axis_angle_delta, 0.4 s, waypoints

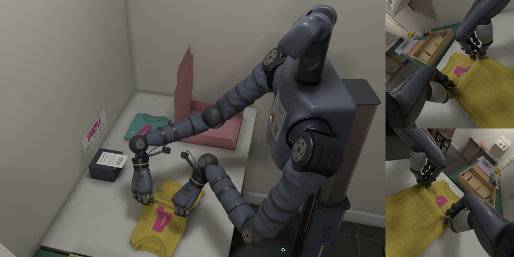R 542 -48 78, -9 -1 -100, -2 100 0, 0, tips 16 38 124, 22 53 126, 3 54 126, -13 48 122, -28 49 109. L 427 6 80, 6 -6 -100, -75 -66 0, 0, tips 16 -40 124, 22 -54 127, 2 -50 125, -13 -47 122, -28 -49 109. Base. Camera 417 977 1264, -3 -77 -63, -100 4 0

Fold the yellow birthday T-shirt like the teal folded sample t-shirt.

right position: 1.0 2.2 3.2; rotation: -0.54 -0.84 0.08 0.1; gripper: 0.0; thumb: 0.5 4.0 -2.4; index: -0.4 -2.6 -1.3; middle: 0.2 -1.2 -0.7; ring: 0.0 -0.1 0.0; little: 0.0 0.0 0.0
left position: 1.0 2.1 3.1; rotation: 0.81 0.50 -0.31 0.1; thumb: 0.5 -3.9 -2.3; index: -0.4 2.7 -1.3; middle: 0.3 1.0 -0.5; ring: 0.0 0.0 0.0; little: 0.0 0.0 0.0
